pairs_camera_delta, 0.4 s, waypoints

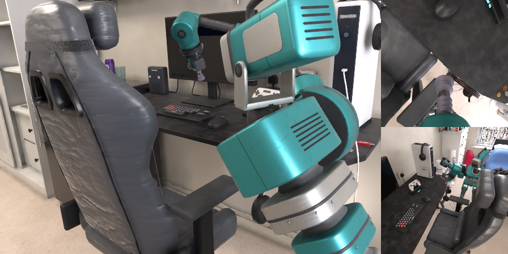R 36 -160 1084, 29 72 63, 87 -47 13, 40. Camera 1203, -6 -95 -30

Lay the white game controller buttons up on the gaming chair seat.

position x=+73 y=-8 z=+123 rotation rx=+15.9 ry=+15.4 rz=-0.6
